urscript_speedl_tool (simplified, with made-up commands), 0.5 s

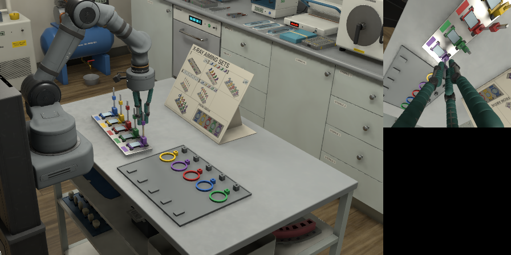R -166 837 1636, 1 100 0, -50 0 87, 16. Base. Camera 951, 1 47 88, 100 -2 0

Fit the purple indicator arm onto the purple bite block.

speedl(in_tool([-0.001, 0.002, 0.023, 0.00, 0.00, 0.00]), a=5)
rq_move(231)
set_base([0.000, 0.000, 0.000])
